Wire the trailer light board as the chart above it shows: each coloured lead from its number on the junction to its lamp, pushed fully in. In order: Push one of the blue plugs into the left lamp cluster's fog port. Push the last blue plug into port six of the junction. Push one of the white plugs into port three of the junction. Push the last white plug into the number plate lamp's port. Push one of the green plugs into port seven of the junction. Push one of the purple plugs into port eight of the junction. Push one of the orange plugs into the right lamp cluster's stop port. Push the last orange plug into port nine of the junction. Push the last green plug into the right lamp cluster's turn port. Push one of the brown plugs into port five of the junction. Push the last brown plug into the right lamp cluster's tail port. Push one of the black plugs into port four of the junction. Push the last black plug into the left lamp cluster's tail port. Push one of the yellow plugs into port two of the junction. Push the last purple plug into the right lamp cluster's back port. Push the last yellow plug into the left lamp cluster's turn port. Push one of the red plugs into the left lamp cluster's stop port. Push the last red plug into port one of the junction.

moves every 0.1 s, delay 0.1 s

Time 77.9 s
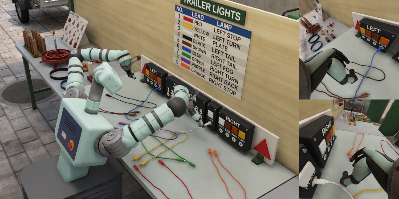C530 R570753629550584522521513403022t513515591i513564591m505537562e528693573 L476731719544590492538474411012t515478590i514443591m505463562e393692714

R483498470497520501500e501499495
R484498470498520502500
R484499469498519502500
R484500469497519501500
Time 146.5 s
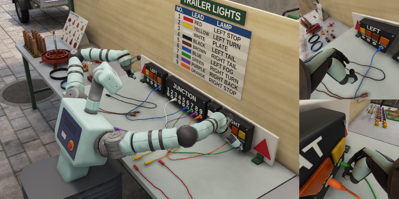C530 R611766595534581547552525419003t515528591i515547593m505538552e537707538 L476731719544590492538474411012t515478590i514443591m505463562e393692714

R504497503
R505498504
R505498504
hold
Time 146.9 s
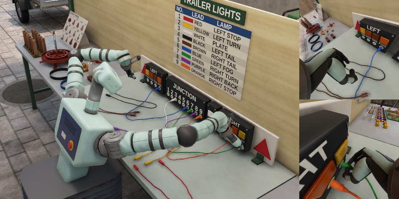C530 R612766596534581547552525419003t513528591i515547593m505538552e537708540 L476731719544590492538474411012t515478590i514443591m505463562e393692714

hold
R501499501
R499498500
R498498499
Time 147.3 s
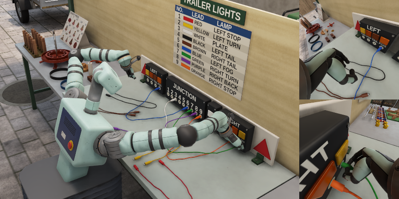C530 R612765596534581547552525419003t513528591i515547593m505538552e537708540 L476731719544590492538474411012t515478590i514443591m505463562e393692714

R497498499501500500500
hold
Rt504516491i504485490
Rt503512494i502489493
Rt503510495i502490494
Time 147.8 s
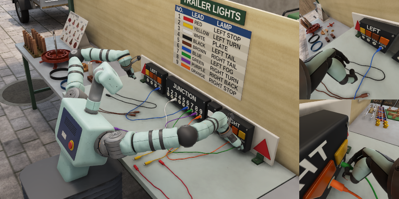C530 R612766596534581548552526419003t515528591i515547593m505538552e537707539 L477731719544590492538474411012t515478590i514443591m505463562e393692714

Rt502508496i501492496
Rt500503499i499496498
Rt499500500i499500500
Rt499499500i500501500
